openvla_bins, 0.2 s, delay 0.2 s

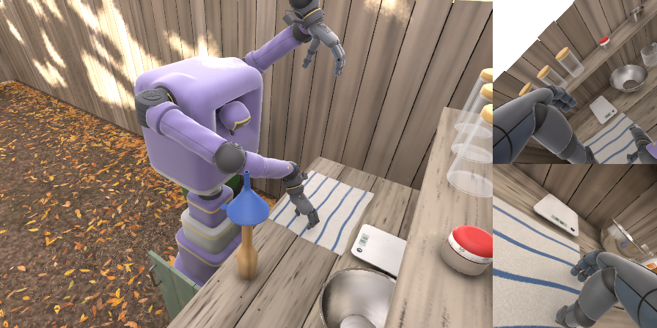R 222 212 1027, -1 82 58, 52 49 -69, 56, tips 16 4 105, 26 76 107, 7 76 107. L 220 -284 785, -1 81 58, -81 -34 47, 83, tips 17 11 104, 26 -92 107, 7 -92 107. Camera 1685, 0 -81 -58

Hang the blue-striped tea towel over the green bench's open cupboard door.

128 132 132 128 128 128 172 128 128 128 128 128 128 128 128 128 128 128 128 128 128 128 255 128 128 128 128 128 128 128 128 128
